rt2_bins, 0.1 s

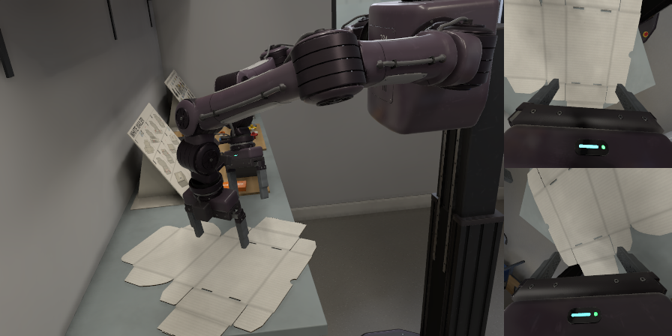R 466 -31 1002, -5 33 -94, 62 -73 -29, 110. L 541 158 999, -10 -15 -98, -83 55 0, 110. Base. Camera 487 947 1476, -3 -92 -38, -99 7 -8

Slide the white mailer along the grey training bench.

0 126 136 127 123 121 137 0 128 128 128 128 128 128 0 128 128 128
